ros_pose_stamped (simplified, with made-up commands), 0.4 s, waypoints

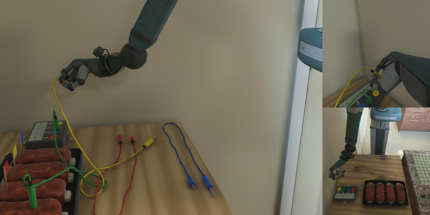R 759 -261 158, 73 19 -65, 44 -86 24, 0, tips 18 36 106, 19 57 108, 7 45 62. Base. Camera 583 795 444, -10 -94 -32, -99 11 0
pose: {position: {x: 0.7593, y: -0.2608, z: 0.1581}, orientation: {x: 0.871, y: 0.261, z: 0.416, w: 0.014}}
gripper: {position: 0.0000}
thumb: {thumb_x: 0.0185, thumb_y: 0.0359, thumb_z: 0.1058}
index: {index_x: 0.0191, index_y: 0.0565, index_z: 0.1080}
middle: {middle_x: 0.0065, middle_y: 0.0450, middle_z: 0.0622}
base: {forward: 0.0000, left: 0.0000, turn_left: 0.000}

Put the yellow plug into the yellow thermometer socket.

pose: {position: {x: 0.7864, y: -0.2762, z: 0.1392}, orientation: {x: 0.829, y: 0.182, z: 0.529, w: -0.017}}
thumb: {thumb_x: 0.0211, thumb_y: 0.0529, thumb_z: 0.0958}
index: {index_x: 0.0223, index_y: 0.0395, index_z: 0.0960}
middle: {middle_x: 0.0065, middle_y: 0.0449, middle_z: 0.0623}
base: {forward: -0.0001, left: 0.0000, turn_left: 0.000}
